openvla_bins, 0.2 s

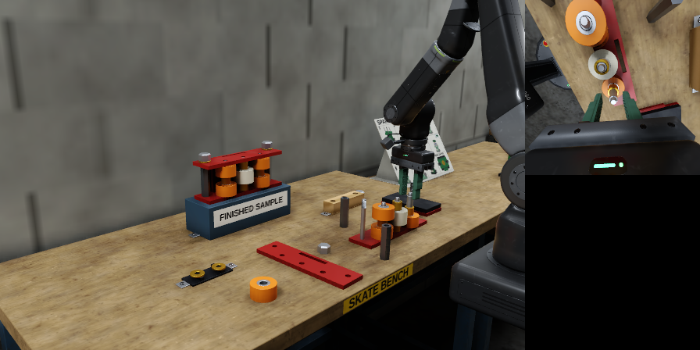R 398 48 1326, 1 96 27, -49 -23 84, 37. Base. Camera 504, -1 -96 -26

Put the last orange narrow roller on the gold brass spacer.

109 118 107 128 128 128 171 128 128 128
